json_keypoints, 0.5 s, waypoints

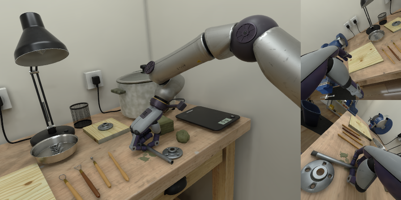R 573 -74 871, 0 1 -100, 10 99 1, 0, tips 17 42 112, 24 64 112, 5 31 80, -11 28 71. L 352 324 1143, 0 0 -100, -93 -37 0, 106, tips 17 12 136, 28 -115 137, 5 -116 138, -18 -116 134. Camera 58 182 1229, 83 -47 -30, -51 -85 -10
{"right": {"points": [572.3, -75.3, 990.8, 571.8, -84.4, 870.8, 573.8, -64.5, 870.9], "thumb": [16.6, 41.5, 112.2], "index": [24.3, 63.6, 111.7], "middle": [5.5, 31.1, 80.5], "ring": [-11.0, 27.6, 70.8]}, "left": {"points": [352.3, 324.6, 1262.7, 293.9, 300.7, 1142.9, 410.4, 347.7, 1142.6], "thumb": [16.6, 12.1, 135.8], "index": [28.4, -114.9, 137.3], "middle": [5.5, -115.6, 137.8], "ring": [-17.6, -116.0, 133.8]}}

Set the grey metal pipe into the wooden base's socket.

{"right": {"points": [572.5, -75.1, 1021.3, 572.1, -84.3, 901.3, 574.1, -64.4, 901.4], "thumb": [18.8, 53.3, 104.4], "index": [23.3, 54.5, 106.9], "middle": [5.5, 31.4, 79.8], "ring": [-10.9, 27.8, 71.0]}}
